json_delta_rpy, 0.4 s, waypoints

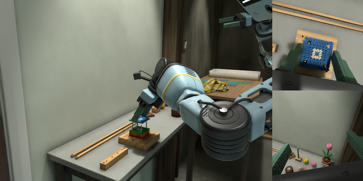R 387 -320 480, 94 29 -17, 33 -90 30, 110. L 580 271 101, 51 -3 -86, -5 -100 0, 57. Camera 234 955 362, 46 -86 -21, -88 -47 1

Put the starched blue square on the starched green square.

{"left": {"position": {"x": -0.1, "y": -0.2, "z": -6.1}, "rotation": {"roll": 0.2, "pitch": -0.4, "yaw": 0.5}, "grip": 0.42}}
